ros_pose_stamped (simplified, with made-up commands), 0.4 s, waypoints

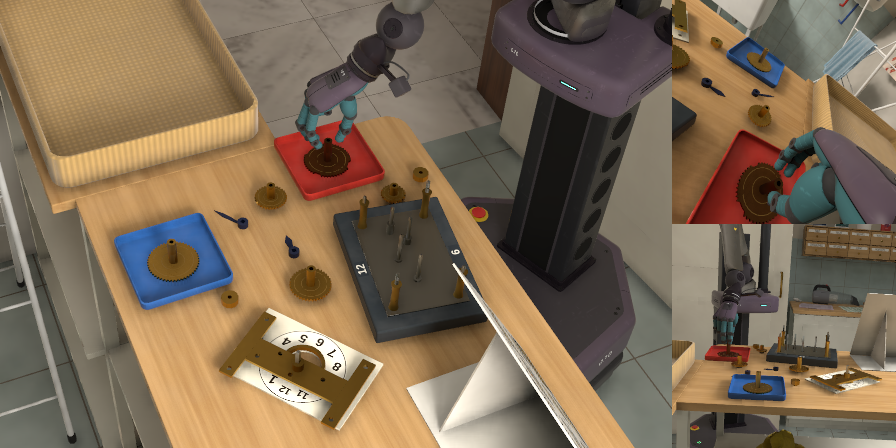R 485 -154 62, 0 0 -100, 87 -49 0, 25, tips 15 27 125, 24 67 125, 6 67 125, -10 40 63, -21 39 59. Camera 1488 802 1363, -50 -46 -74, -71 70 4
pose: {position: {x: 0.4846, y: -0.1543, z: 0.0617}, orientation: {x: 0.862, y: 0.506, z: -0.001, w: 0.001}}
gripper: {position: 0.0246}
thumb: {thumb_x: 0.0151, thumb_y: 0.0269, thumb_z: 0.1248}
index: {index_x: 0.0236, index_y: 0.0665, index_z: 0.1250}
middle: {middle_x: 0.0058, middle_y: 0.0666, middle_z: 0.1253}
ring: {ring_x: -0.0099, ring_y: 0.0401, ring_z: 0.0633}
little: {little_x: -0.0211, little_y: 0.0386, little_z: 0.0590}

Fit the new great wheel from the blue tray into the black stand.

pose: {position: {x: 0.6256, y: -0.1552, z: 0.0804}, orientation: {x: 0.863, y: 0.506, z: -0.001, w: 0.002}}
gripper: {position: 0.0248}
thumb: {thumb_x: 0.0150, thumb_y: 0.0264, thumb_z: 0.1247}
index: {index_x: 0.0241, index_y: 0.0668, index_z: 0.1249}
ring: {ring_x: -0.0099, ring_y: 0.0400, ring_z: 0.0658}
little: {little_x: -0.0208, little_y: 0.0387, little_z: 0.0594}
